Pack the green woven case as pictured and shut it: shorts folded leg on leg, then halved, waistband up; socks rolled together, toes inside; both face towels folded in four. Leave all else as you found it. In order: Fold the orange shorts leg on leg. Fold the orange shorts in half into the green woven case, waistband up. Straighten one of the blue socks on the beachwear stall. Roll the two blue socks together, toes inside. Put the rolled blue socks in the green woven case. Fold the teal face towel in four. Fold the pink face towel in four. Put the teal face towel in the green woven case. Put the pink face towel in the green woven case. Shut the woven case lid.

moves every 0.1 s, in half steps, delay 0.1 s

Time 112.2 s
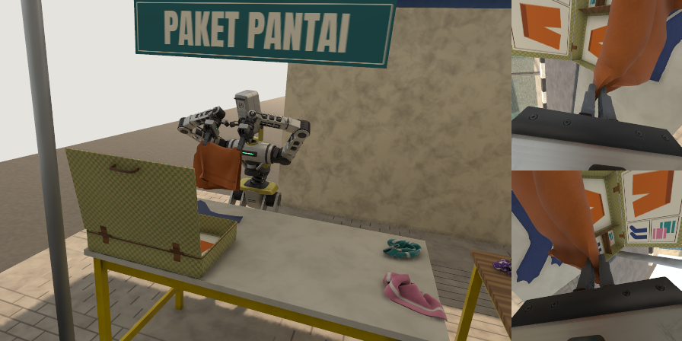C516 R439605712475571434475430434009e400593789 L484604695475571434525571566007e569579738

hold
hold
hold
hold
hold
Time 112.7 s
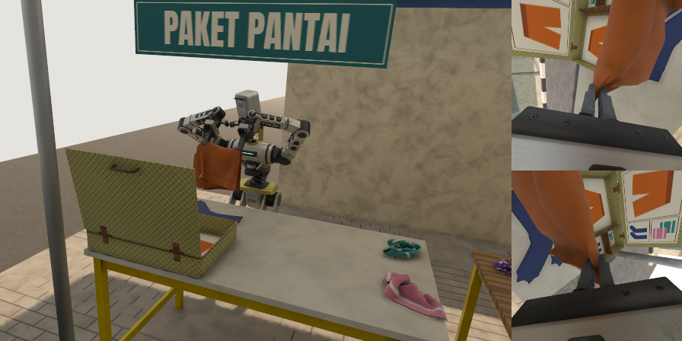C516 R439605712475571434475430434009e400593789 L484605695475571434525571566007e569579738

hold
hold
hold
hold
hold
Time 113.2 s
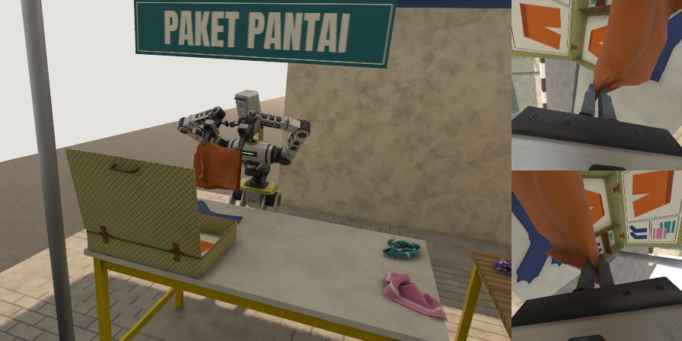C516 R439605712475571434475430434009e400593789 L484604695475571434525571566007e569579738

B503500500
B515500501
B531500501
B543500502
B544500502
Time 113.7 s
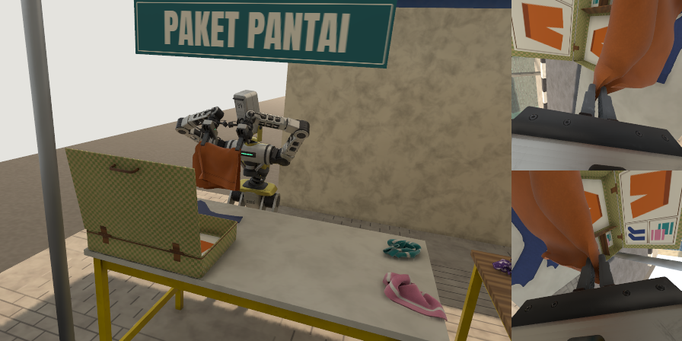C516 R436604704475571434475429434009e398593783 L482604687475571434525571566007e567579732

B536500501
B520500500
hold
B499500500
B500500500
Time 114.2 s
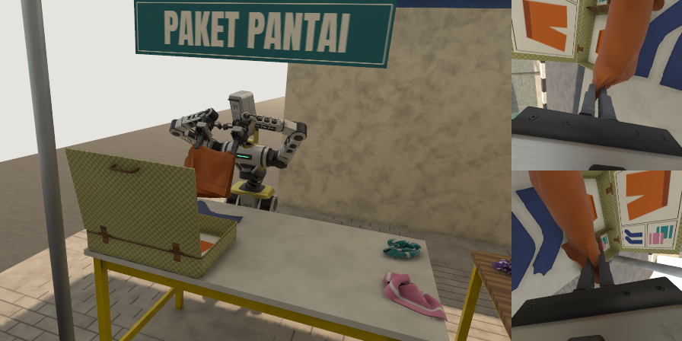C516 R432605691475571434475430433009e392593768 L477605674475571434525570566007e562579718

B503500500
B504500501
B505500501
B506500500
B507500500
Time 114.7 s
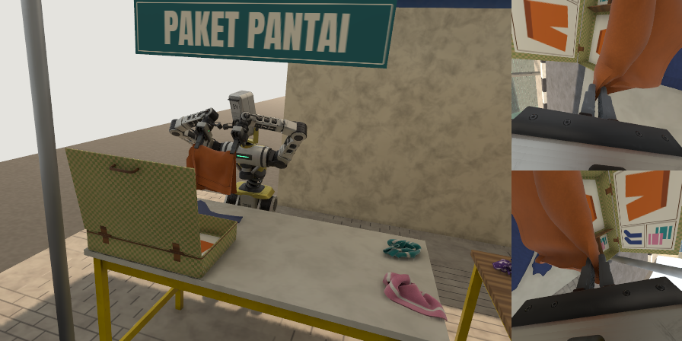C516 R431605690475571434475430434009e392593767 L477604673475571434525571566007e561579717

B507500500
B508500500
B508500500
B509500501
B510500501
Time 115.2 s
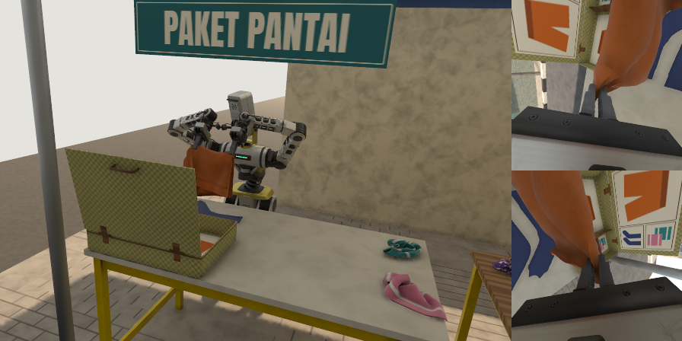C516 R430605686475571434475430433009e391593764 L476605669475571434525571566007e560579713

B510500500
B510500500
B510500500
B511500501
B511500501
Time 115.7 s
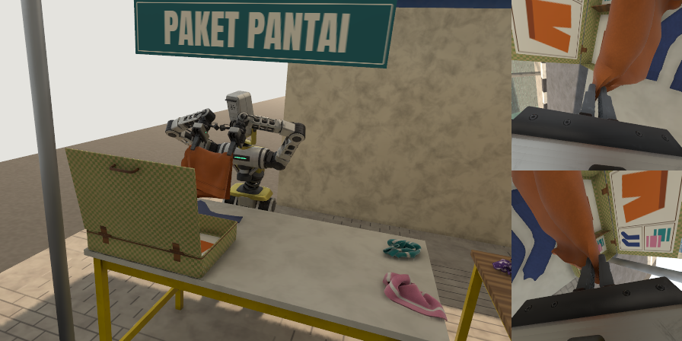C516 R428605681476571434475430433009e389593758 L474604664475571434525571566007e558579708

B511500500
B511500500
B511500500
B510500501
B510500501
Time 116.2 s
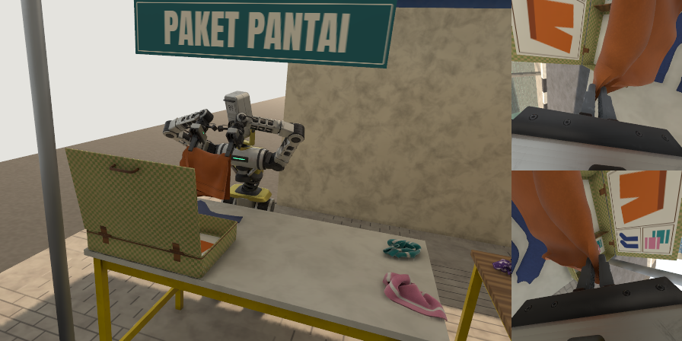C516 R426605675476571434475430433009e387593753 L472605658475571434525571566007e556579703

B510500501
B509500500
B508500500
B508500500
B508500500
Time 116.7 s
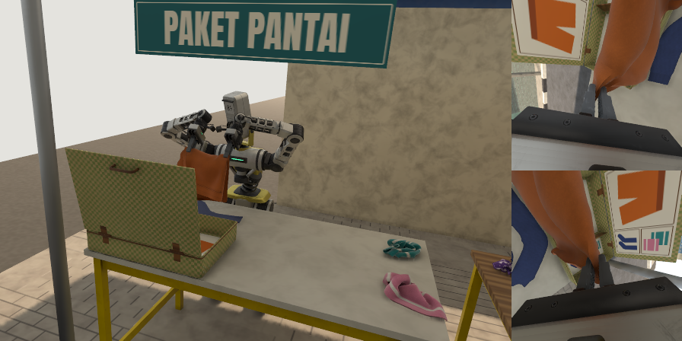C516 R425605670476571434476430433009e385593748 L470604654475571434525571566007e555579698

B507500500
B506500500
B505500501
B504500501
B503500500
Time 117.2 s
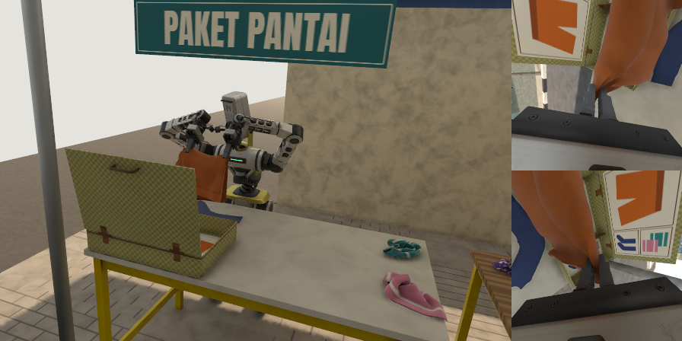C516 R424605667476571434476430433009e384593744 L469605650476571434525571567007e553579695

B503500500
hold
hold
hold
hold
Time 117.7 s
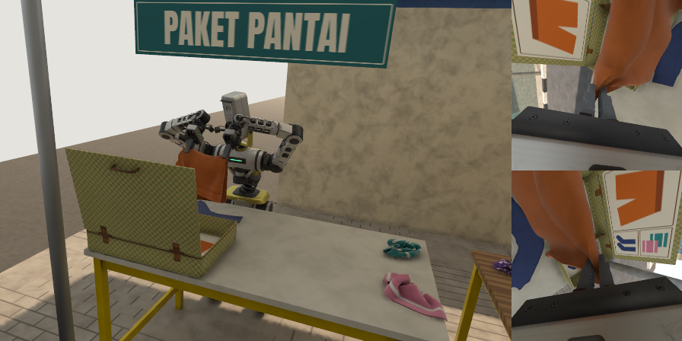C516 R423605666476571434476430433009e383593743 L469605650476571434525571567007e553579694

hold
hold
hold
hold
hold
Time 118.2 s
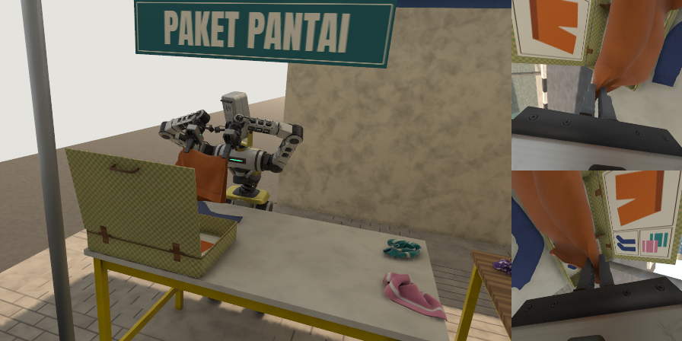C516 R423605666476571434476430433009e383593743 L469604650476571434525571566007e553579694

hold
hold
hold
hold
hold
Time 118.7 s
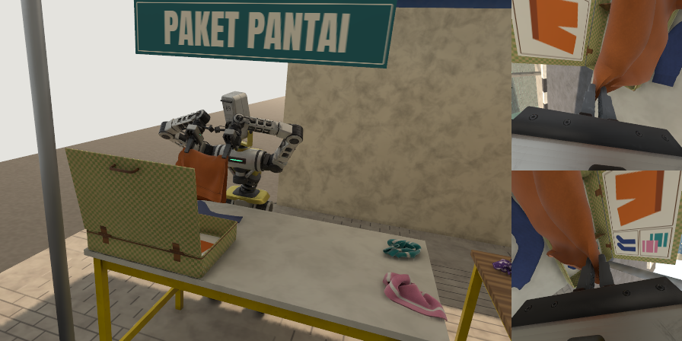C516 R423605666476571434476430433009e383593743 L469604650476571434525571567007e553579694

hold
hold
hold
hold
hold
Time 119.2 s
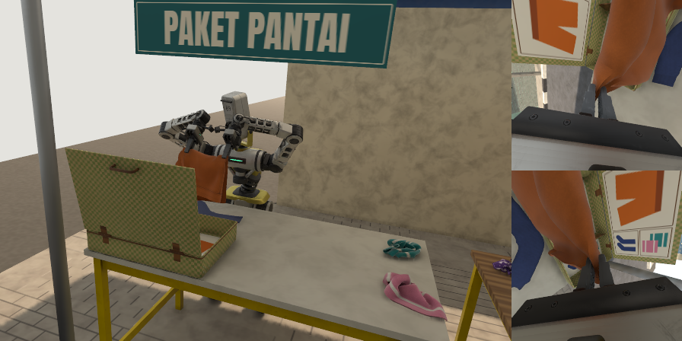C516 R423605666476571434476430433009e383593743 L469604650476571434525571567007e553579694

hold
hold
hold
hold
hold
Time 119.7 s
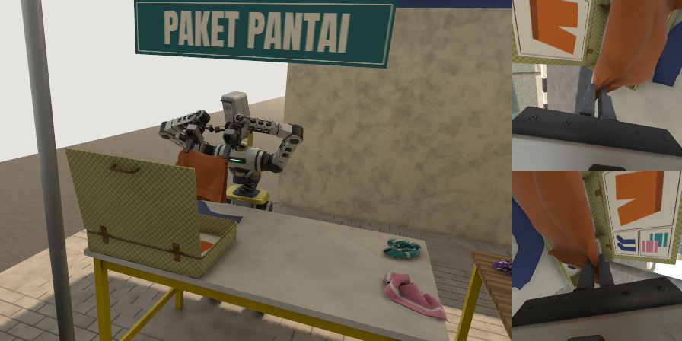C516 R423605666476571434476430433009e383593743 L469604650476571434525571567007e553579694

hold
hold
R499500488498500500500 L499500488498500500500
R499498472494500502500 L499500474494500502500
R498500456492500504500 L498500456492500504500
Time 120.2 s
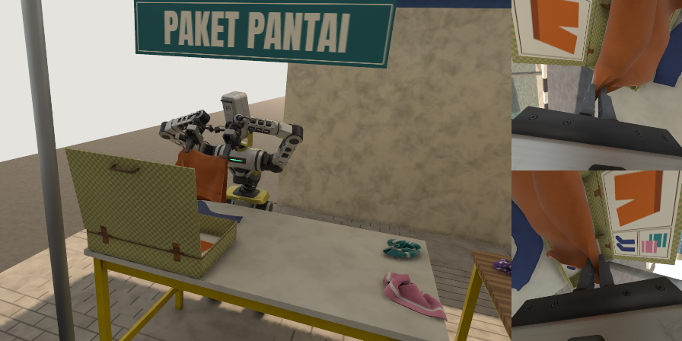C516 R423605664476570433476429434009e384593743 L469604648475570433524571566007e553579693

R496498446490500504500 L498500446490500504500
R497500442488500503500 L497500442490500504500
R495500442488500503500 L495500442490500504500
R495500442488498503500 L495500442488498503500e490508490
R493500444488498503500 L493502444488498503500e490508492
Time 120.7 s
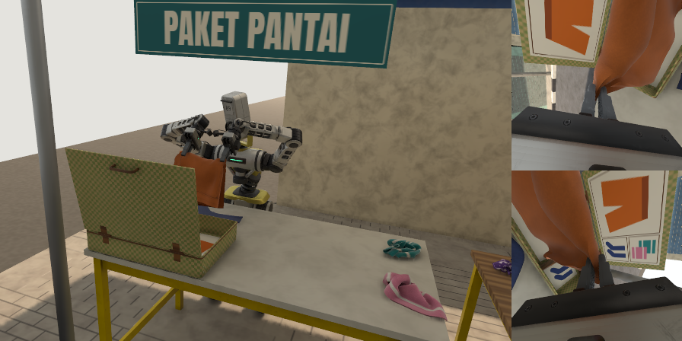C516 R422605650474563427478422441009e387595737 L468605633473563427522577559007e552583690

R492502446488500505500 L490502446488500503500e488510489
R490502446488500505500 L488502445488500503500
R488502445488500503500 L486502447488500505500
R484502447488500503500 L484504449488500505500
R484504449488500503500e511508486 L484506449490500504500
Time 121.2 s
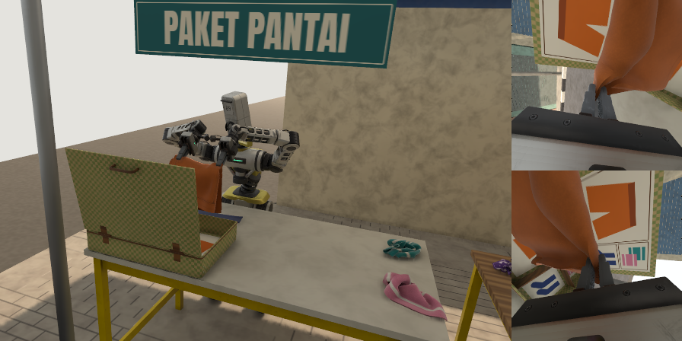C516 R419606634472554421481416449009e391598731 L465606618472554421518584551007e548586686

R482508449488500503500 L482508447490500504500
R482510447488500503500 L482510447488500503500
R480514447490500504500 L482514447488500503500
R482516449488498505500 L482516449488500505500e475516487
R482518449488498505500 L482520449488500505500
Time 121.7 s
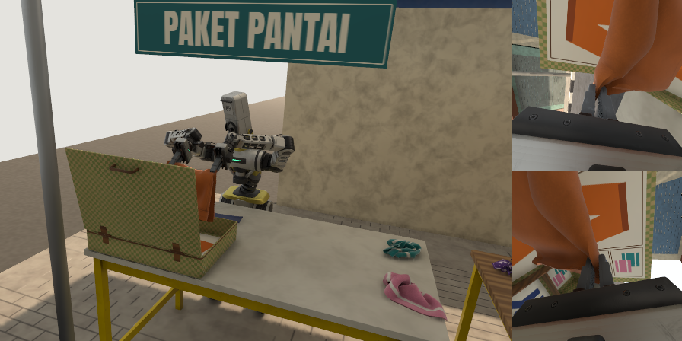C516 R414609620470546416484411457009e394602726 L460609604470546416515589543007e542591682

R482522451488500503500 L482520451488500503500
R482524451488500503500 L482524451488500503500
R484524453488500503500 L482524453488500503500
R484526455488500503500 L484526455488500503500
R484528457490500504500 L486526457490500506500
